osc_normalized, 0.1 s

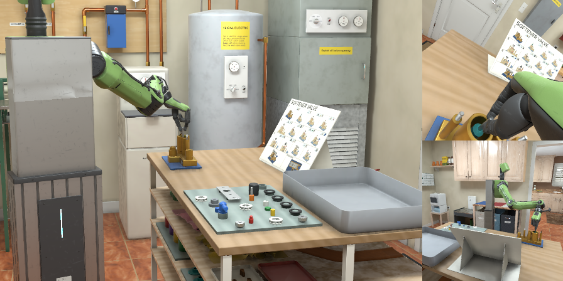R 414 -674 966, -5 -8 -100, -45 -89 9, 0, tips 16 38 125, 16 56 126, 6 44 67, -10 42 58. Base. Camera -1973 431 1401, 87 -45 -18, -46 -89 0

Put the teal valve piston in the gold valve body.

[0.000, -0.002, -0.016, 0.000, 0.000, 0.000, 1.00, -0.001, -0.007, 0.001, 0.002, 0.009, 0.004, 0.000, 0.000, 0.000, 0.000, 0.000, 0.000, 0.000, 0.000, 0.000]
